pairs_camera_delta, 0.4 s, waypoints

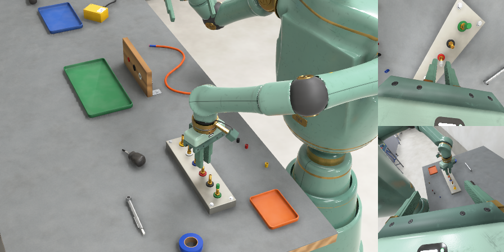R 11 -322 1822, 21 91 -35, -97 14 -22, 110. L 39 96 1733, -2 78 63, -73 42 -54, 19. Camera 1238, 1 -78 -63

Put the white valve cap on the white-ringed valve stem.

R: position x=+0 y=+0 z=+0 | L: position x=+0 y=+0 z=-1 rotation rx=-0.8 ry=+40.2 rz=+32.5
